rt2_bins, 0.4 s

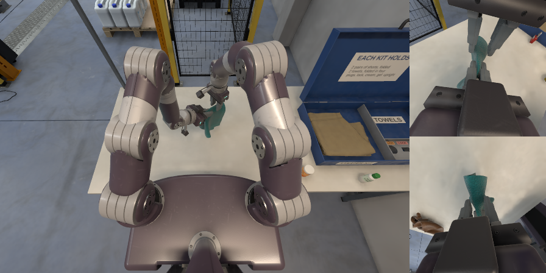R 515 -56 1027, 4 1 -100, -76 -65 -4, 30. L 488 -20 1003, 54 -65 -54, -77 -64 -1, 11. Base. Head 0 62. Camera 8 0 1662, 47 0 -88, 0 -100 0

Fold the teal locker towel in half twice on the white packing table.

0 134 115 148 128 128 128 143 129 134 138 147 141 113 240 128 128 128 128 128
